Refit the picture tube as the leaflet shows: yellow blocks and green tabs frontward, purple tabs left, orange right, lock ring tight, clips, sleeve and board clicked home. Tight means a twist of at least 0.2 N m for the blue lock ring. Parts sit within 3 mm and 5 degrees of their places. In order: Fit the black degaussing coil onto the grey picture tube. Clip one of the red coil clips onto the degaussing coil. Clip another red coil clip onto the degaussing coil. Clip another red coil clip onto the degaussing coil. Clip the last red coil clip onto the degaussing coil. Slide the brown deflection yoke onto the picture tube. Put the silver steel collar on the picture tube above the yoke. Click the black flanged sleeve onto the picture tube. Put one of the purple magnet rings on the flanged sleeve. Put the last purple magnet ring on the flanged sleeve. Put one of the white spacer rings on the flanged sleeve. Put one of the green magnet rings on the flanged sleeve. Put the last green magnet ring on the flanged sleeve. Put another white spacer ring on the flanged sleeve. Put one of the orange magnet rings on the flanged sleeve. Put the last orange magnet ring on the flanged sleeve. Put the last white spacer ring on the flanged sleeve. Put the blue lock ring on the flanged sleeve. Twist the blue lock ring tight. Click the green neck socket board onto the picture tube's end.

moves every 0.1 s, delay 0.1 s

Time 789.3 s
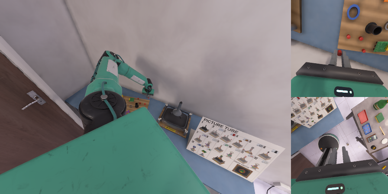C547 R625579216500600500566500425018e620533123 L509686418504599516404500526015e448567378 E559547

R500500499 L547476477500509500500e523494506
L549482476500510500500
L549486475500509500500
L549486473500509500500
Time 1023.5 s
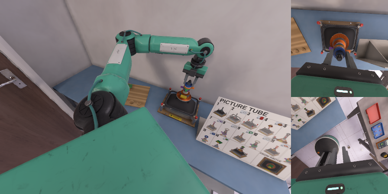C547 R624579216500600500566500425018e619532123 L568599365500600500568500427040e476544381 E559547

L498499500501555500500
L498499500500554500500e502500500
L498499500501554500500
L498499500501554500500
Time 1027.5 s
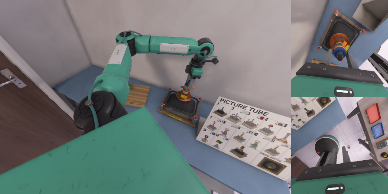C547 R624578216500600500566500425018e620532123 L568599365500600500497500400048e476545381 E559547

L499499499500445500500
L500499499500446500500
L499500499500446500500e503496499
L499499500500446500500
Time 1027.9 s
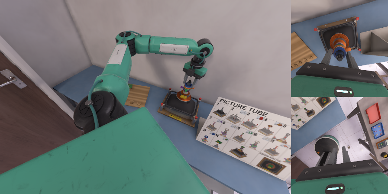C547 R624579216500600500566500425018e620533123 L568600365500600500569500428048e476545381 E559547

L499498499500445500500
L499499499500445500500
L499499500500445500500
L499499500500446500500e504496499
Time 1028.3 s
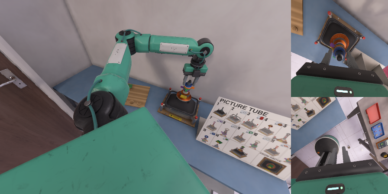C547 R624579216500600500566500425018e620532123 L568599365500600500600500499048e476543381 E559547

L499499499500446500500
L499499499500455500500
L499499500500465500500
L499499500500480500500
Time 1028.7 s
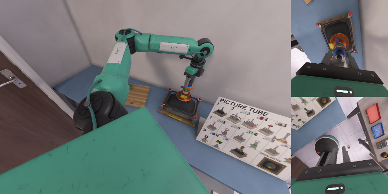C547 R624579216500600500566500425018e620532123 L568599365500600500577500564048e476542381 E559547

L499499499500492500500
hold
L499499499500500500460
L499499500500501500460
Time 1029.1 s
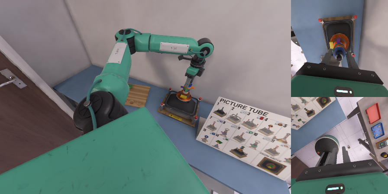C547 R624579216500600500566500425018e620532123 L568599365500600500568500573048e476542381 E559547

L500499500500501500460
L500499500500500500500
hold
hold
L500499500500513500500
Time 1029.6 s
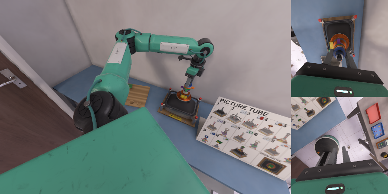C547 R624579216500600500566500425018e620532123 L568599365500600500568500573040e476542381 E559547

L500499500500528500500e502499500
L500500500500542500500
L500500500500551500500
L500499500500554500500
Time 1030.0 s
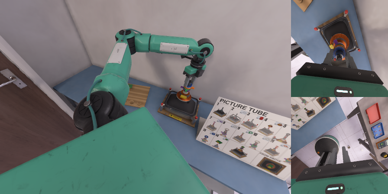C547 R624579216500600500566500425018e620533123 L568599365500600500593500537040e476543381 E559547

L499499500500555500500e502501500
L499499500500555500500
L499499500501555500500
L499499500500554500500e502501500
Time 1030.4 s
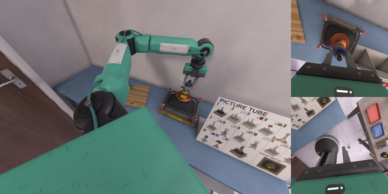C547 R624579216500600500566500425018e620533123 L568599365500600500586500450040e476544381 E559547

L499499500500554500500
L499499500501555500500
L499499500500555500500
L499499500500555500500e502500500
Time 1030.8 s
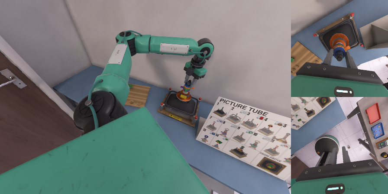C547 R624579216500600500566500425018e619532123 L568599365499600500535500406040e476545381 E559547

L499499500501554499500
L499500501500555499500
L499499501500555500500
L499499501501555500500e502500500
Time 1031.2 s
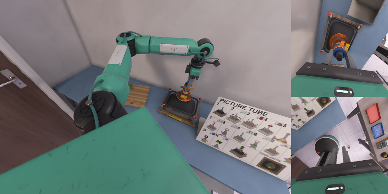C547 R624579216500600500566500425018e620533123 L568599365500600500458500409040e476546381 E559547

L499500501501555500500
L499500501500554500500
L499500501500555500500
L499500501501554499500e500500500
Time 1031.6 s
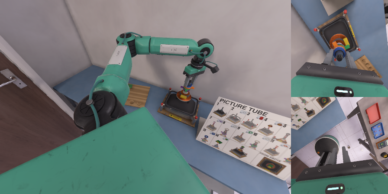C547 R624579216500600500566500425018e620533123 L568600364499600500406499467040e477546381 E559547

L499500502501554499500
L499500502500554500500
L499500502500555500500
L500500501500555499500e501500500
